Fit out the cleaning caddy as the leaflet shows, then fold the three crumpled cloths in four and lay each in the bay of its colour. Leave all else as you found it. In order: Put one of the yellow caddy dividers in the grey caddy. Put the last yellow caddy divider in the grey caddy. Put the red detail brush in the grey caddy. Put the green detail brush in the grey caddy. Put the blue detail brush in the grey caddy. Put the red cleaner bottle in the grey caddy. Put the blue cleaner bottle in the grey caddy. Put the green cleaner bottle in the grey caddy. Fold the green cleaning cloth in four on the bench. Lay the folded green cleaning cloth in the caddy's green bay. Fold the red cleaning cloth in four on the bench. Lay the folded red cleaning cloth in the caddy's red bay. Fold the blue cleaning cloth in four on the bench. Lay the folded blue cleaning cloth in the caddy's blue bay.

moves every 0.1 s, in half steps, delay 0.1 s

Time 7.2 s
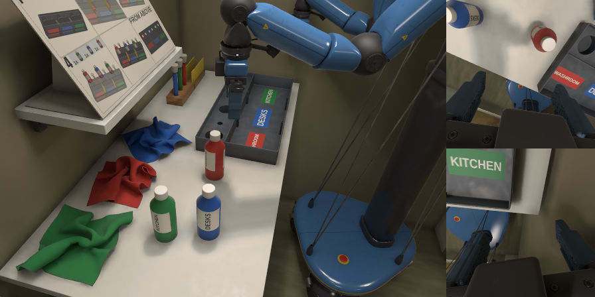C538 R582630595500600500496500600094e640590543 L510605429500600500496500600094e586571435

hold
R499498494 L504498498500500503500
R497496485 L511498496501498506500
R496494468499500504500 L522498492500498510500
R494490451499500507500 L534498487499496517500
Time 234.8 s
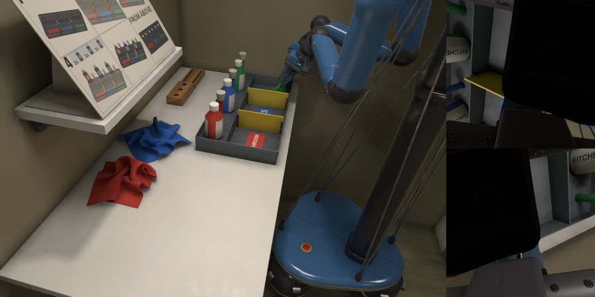C538 R571651579453588501414454522010e666608536 L565651557459588522586546478007e592609465

R486510504500500503500 L486510504
R481508505 L481508505500500503500
R476506506500500503500 L476506506
R474502507500500503500 L474502507500502503500
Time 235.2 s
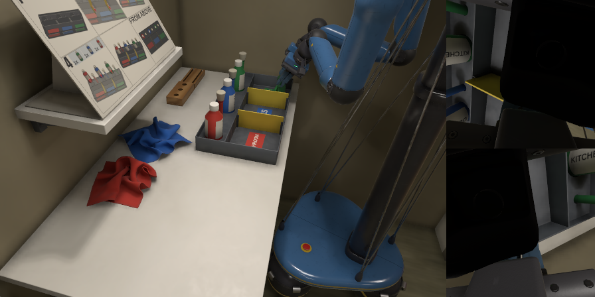C538 R568653580452588501415453522010e664608537 L562653558457588521586547479007e592608466

R474500507500500503500 L474500507502502504500
R474500507500500503500 L475500505502500504500
R475500505 L475500505
R481500505502500501500 L479500503500500503500
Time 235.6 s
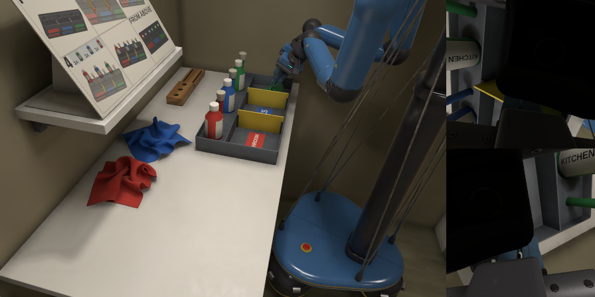C538 R562654582450587501415451522010e660609540 L556654560455587522584549479007e592608467

R486500504 L486502504
R490500502500500503500 L492500504
hold
hold
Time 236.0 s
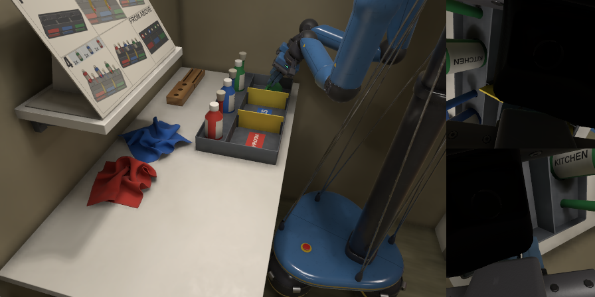C538 R559654583449586502416450521010e658609542 L553654560455586522584550479007e591608468

hold
hold
R503494500501500498500 L501496498
R504488498500500497500 L504490498498500499500
R508482496500500497500 L510480498500500497500
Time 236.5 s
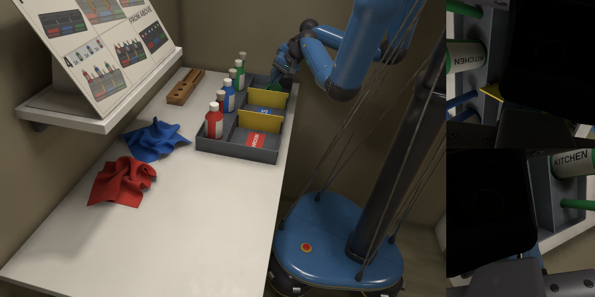C538 R559653583449586502416450521010e658609541 L553654560455586523584550479007e591608468

R513474497498500496500 L513472497498500496500
R517466496498500493500 L515466494498500496500
R519460495498500493500 L518460494498500493500
R522460495498500493500 L522460495499500492500
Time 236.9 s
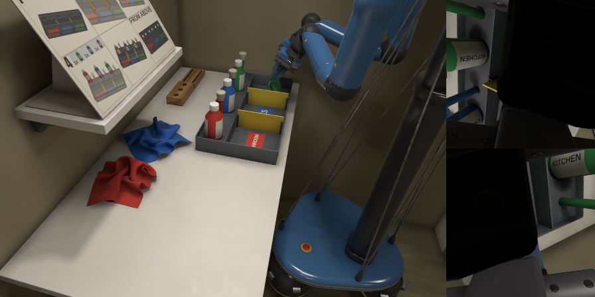C538 R562648582452588501414453522010e658609541 L556648560457588522585547478007e591608468

R524460494498500490500 L522458495499500492500
R526458493498500490500 L526458493496500492500
R528458492496500489500 L529458493496500489500
R530460491497498487500 L532460493496500489500
